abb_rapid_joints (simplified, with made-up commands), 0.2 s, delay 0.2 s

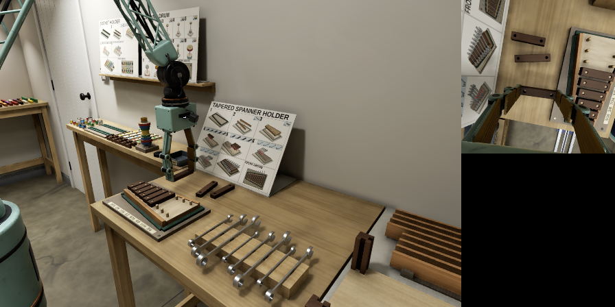R joints 15 27 125 0 27 -109, 610 -158 67, 1 0 -100, -100 -6 -1, 96. Torso joints 86. Base. Camera 12 -930 481, 70 62 -34, 66 -75 -1
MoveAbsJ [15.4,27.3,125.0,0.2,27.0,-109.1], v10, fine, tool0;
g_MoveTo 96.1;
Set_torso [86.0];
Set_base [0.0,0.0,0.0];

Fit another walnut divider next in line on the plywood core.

MoveAbsJ [22.1,22.9,129.5,-0.1,27.5,-114.1], v300, fine, tool0;
g_MoveTo 86.8;
Set_base [0.1,0.0,0.0];
